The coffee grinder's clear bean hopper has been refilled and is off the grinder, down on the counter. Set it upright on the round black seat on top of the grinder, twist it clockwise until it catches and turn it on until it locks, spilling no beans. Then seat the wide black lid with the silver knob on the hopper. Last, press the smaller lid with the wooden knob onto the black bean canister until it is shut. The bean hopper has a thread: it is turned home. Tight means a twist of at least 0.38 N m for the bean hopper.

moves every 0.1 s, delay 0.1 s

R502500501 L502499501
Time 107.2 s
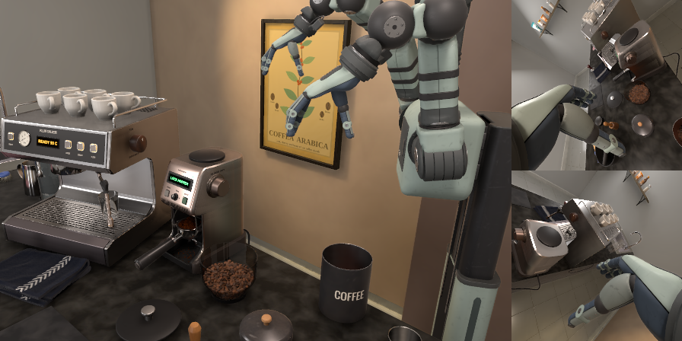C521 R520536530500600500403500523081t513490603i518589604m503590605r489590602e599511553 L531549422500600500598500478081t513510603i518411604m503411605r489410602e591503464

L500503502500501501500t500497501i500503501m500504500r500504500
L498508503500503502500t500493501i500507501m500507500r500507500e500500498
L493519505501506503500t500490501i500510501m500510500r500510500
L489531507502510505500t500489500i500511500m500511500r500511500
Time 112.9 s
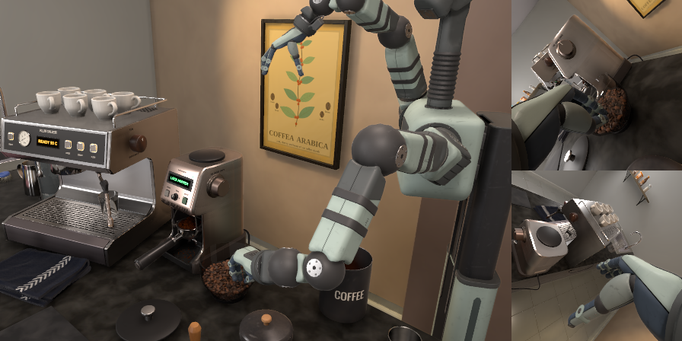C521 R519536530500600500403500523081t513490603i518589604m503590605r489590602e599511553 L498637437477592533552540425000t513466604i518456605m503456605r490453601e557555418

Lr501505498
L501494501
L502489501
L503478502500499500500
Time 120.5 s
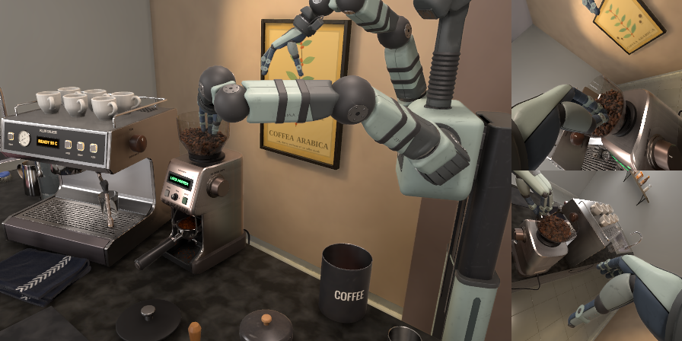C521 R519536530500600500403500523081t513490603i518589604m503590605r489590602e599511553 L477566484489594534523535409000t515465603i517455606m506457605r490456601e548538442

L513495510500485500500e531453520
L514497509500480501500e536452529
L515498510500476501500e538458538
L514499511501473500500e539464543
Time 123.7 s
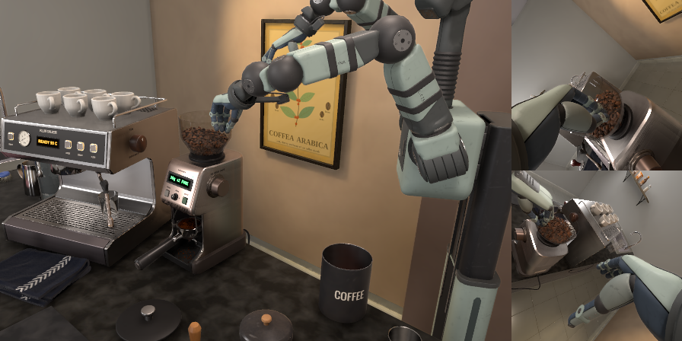C521 R520536530500600500403500523081t513490603i518589604m503590605r489590602e599511552 L482567489480595525552532421000t516464603i517455606m506457605r490458600e569512461

L489500491500523501500
L490500493500520501500
L491500493500515501500e470546475
L494500495500508501500t501464475i498526485r500501500e482531484
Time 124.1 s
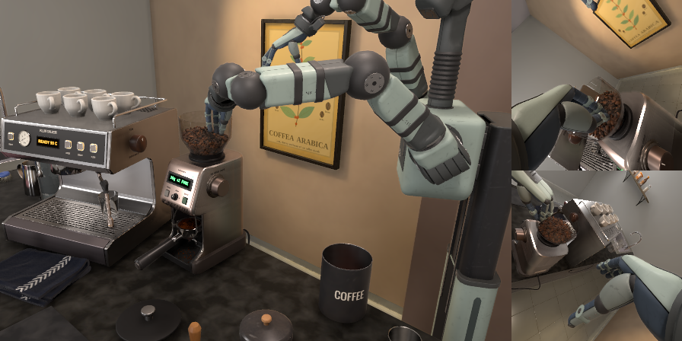C521 R520536530500600500403500523081t513490603i518589604m503590605r489590602e599511553 L479567486488595530526532409000t517464603i517455606m506458604r490458600e554527447

Le492514493
hold
hold
hold
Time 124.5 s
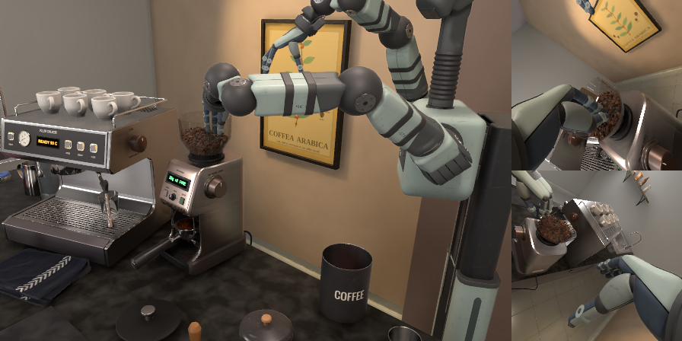C521 R520536530500600500403499523081t513490603i518589604m503590605r489590602e599511552 L479567484489595530522532408000t517465603i518455606m506458604r490458600e550534443

hold
hold
hold
hold
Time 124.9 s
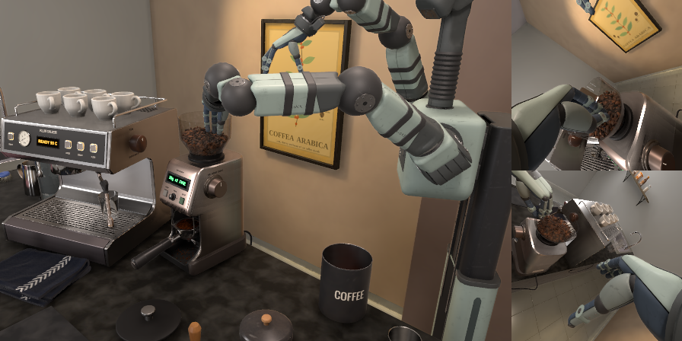C521 R520536530500600500403500523081t513490603i518589604m503590605r489590602e599511552 L479567485489595530522532408000t517465603i518455606m506458604r490458600e550534443

Lt499475486i498518491m498506496r500501500
Lt499494497i500504498m499501499r500501500
Lt500501500i500499500m501500500r500499500
Lm501499501
L499501502i499499500m501498500r500498500
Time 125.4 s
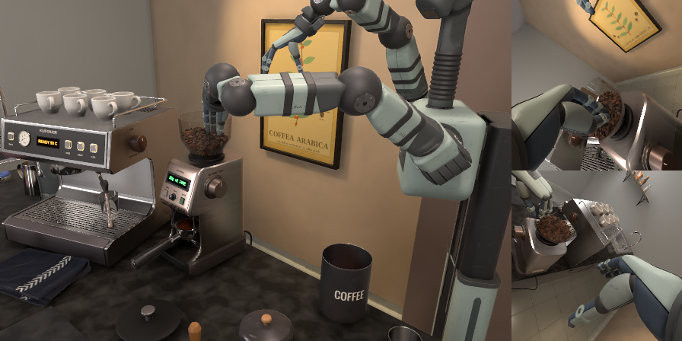C521 R520536530500600500403500523081t513490603i518589604m503590605r489590602e599511552 L478567485489595530522532408000t518467604i518455606m505458604r490459600e550534443

Lt498499499i500498500r500498500
L501501503500500499500t496501499i500496500m501496500r500496500
Lt494506500i500492500m500492501r500491501
Lt492509500i500492500m500491501r499490502
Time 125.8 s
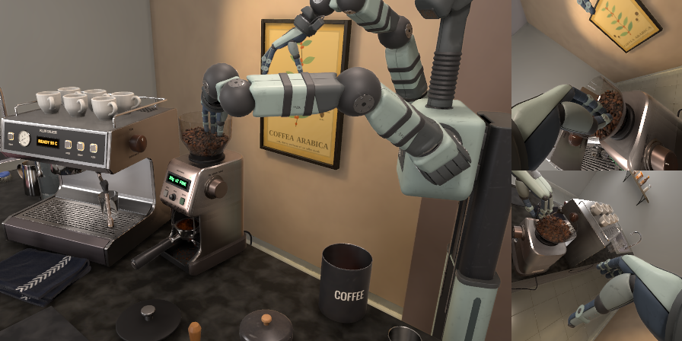C521 R520536530500600500403500523081t513490603i518589604m503590605r489590602e599511553 L478567485489595530522532408003t520469604i518453606m506456604r490456600e550535443

Lt490509501m498493501
Lt490508500m498496500r500495501
Lt497502500m498498500
L504497500t502500500i500498500m499497500r500497500
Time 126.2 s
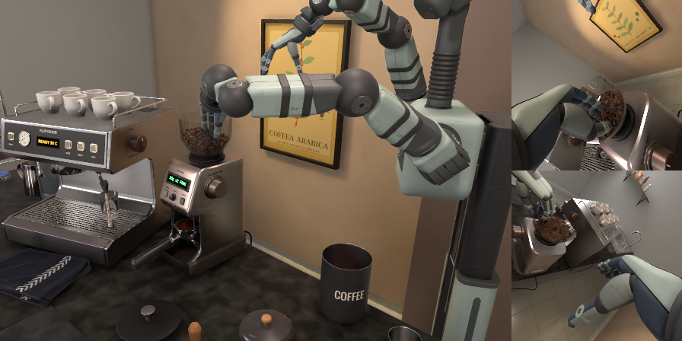C521 R519536530500600500403500523081t513490603i518589604m503590605r489590602e599511553 L477567485490595530522532408020t511478604i518445606m505447605r489446602e550535443

L504491501t503502500i500495500m499494500r500494500
L503484501t502500501i500498500m500497500r500497500
L501474500t501504500i500495500m500495500r500495500
L499471495500497500500t501506500i500494500m500493500r500494500
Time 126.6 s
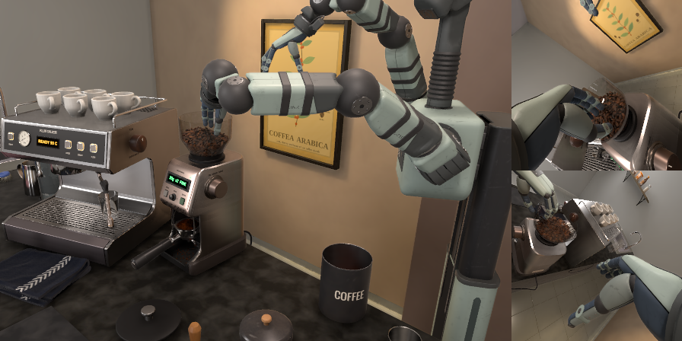C521 R520536530500600500403500523081t513490603i518589604m503590605r489590602e599511553 L478564485490595530522532408026t512480604i518442606m503442605r490441602e550535443

L494478484499493500500t500509500i500490500m500490500r500490500
L490491475498489500500t500508500
L484509466498484499500
L481524462498481498500m500498500
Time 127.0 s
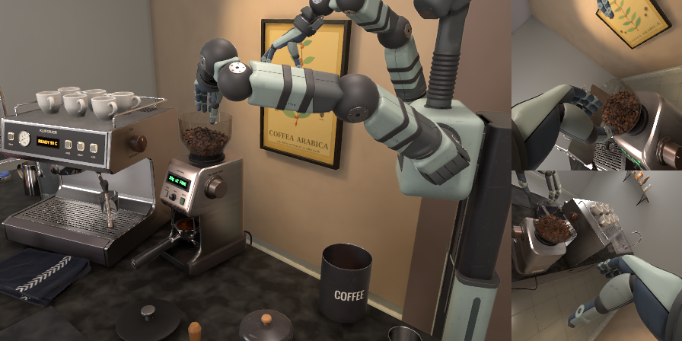C521 R519536530500600500403500523081t513490603i518589604m503590605r489590602e599511553 L474556479487595528530530410042t512487605i518433606m504433605r490433602e550537440

L481537464498479498500
L482544468497479498500
L484547470497479498500
L485549470497478498500
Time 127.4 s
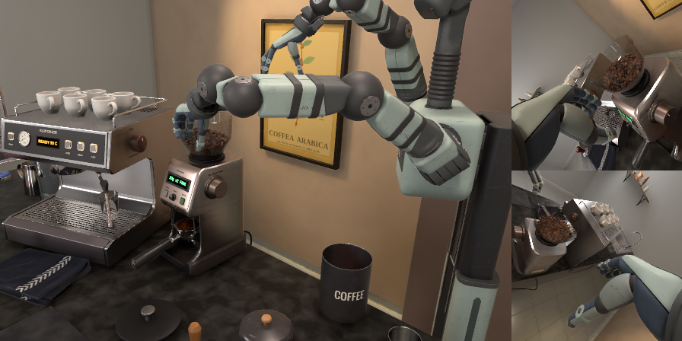C521 R519536530500600500403500523081t513490603i518589604m503590605r489590602e599511553 L466570462484596521556526421046t512490604i518432606m504431605r490431602e551535440

L485551470498478498500
L484552469498478497500
L483552469498478497500
L483551470498478497500
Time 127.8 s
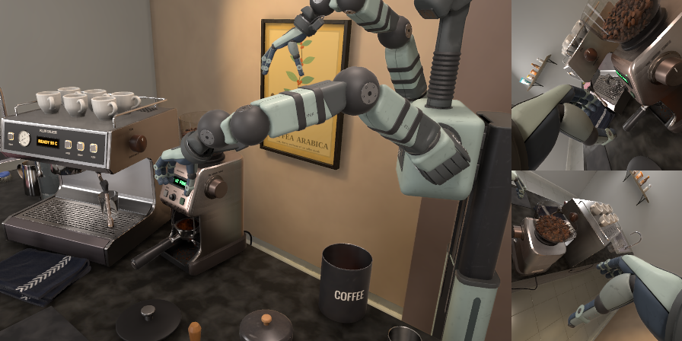C521 R520536530500600500403500523081t513490603i518589604m503590605r489590602e599511553 L460591449482598512578522442046t512490604i518432606m504431605r490431602e549535444

L483551470499478497500
L484551470499478497500
L484551470500478497500
L485549472500480497500
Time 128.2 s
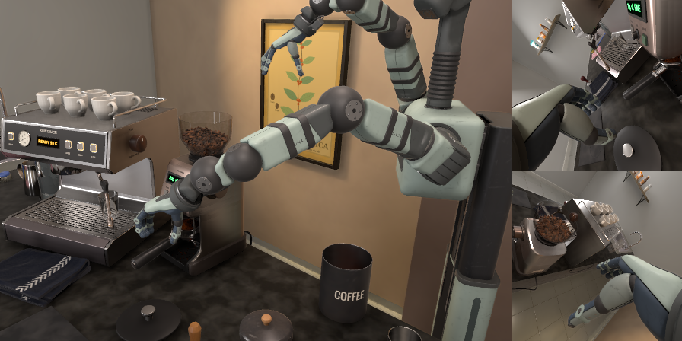C521 R519536530500600500403500523081t513490603i518589604m503590605r489590602e599511553 L453613435484599505594516469046t512490604i518432606m504431605r490431602e543545445

L488545477500483497500
L492538484500488498500
L496527492500493500500
L500516498
